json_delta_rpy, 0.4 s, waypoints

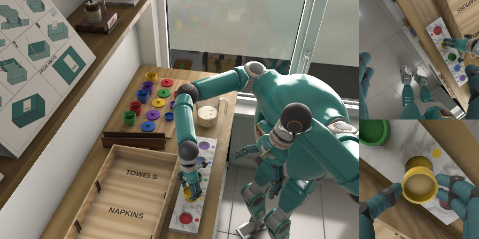R 537 -10 72, 0 0 -100, -6 100 0, 44, tips 0 -31 145, 12 30 146, -12 30 146. L 471 248 411, 21 -20 -96, 16 -96 23, 126, tips 0 75 145, 12 -74 147, -12 -74 147. Base. Camera 939 663 1170, -36 -65 -67, -86 51 -3

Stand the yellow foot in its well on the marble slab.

{"right": {"position": {"x": -0.1, "y": -0.3, "z": -4.2}, "rotation": {"roll": 0.2, "pitch": -0.2, "yaw": 0.0}, "grip": 0.24, "thumb": {"thumb_x": 0.0, "thumb_y": 10.9, "thumb_z": -2.5}, "index": {"index_x": 0.0, "index_y": -7.7, "index_z": -1.7}, "middle": {"middle_x": 0.0, "middle_y": -8.8, "middle_z": -1.9}}, "left": {"position": {"x": -0.4, "y": -0.3, "z": 0.3}}, "base": {"forward": 0.0, "left": 0.2, "turn_left": 0.0}}
